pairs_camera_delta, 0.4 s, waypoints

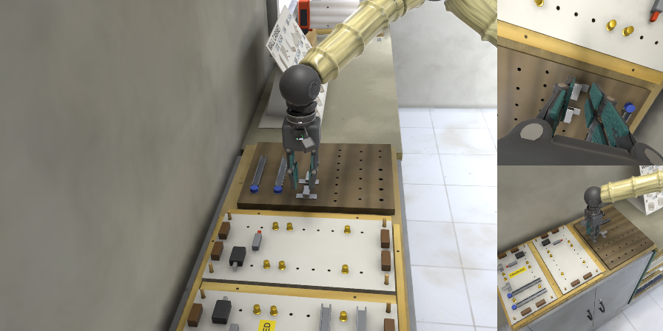R 127 28 1259, 8 85 52, -98 -3 21, 29. Base. Camera 777, -9 -85 -52

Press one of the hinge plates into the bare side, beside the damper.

position x=+7 y=+3 z=+12 rotation rx=+0.0 ry=-0.7 rz=-0.4 grip=+1 | base forward=+0 left=+0 turn_left=+0.0
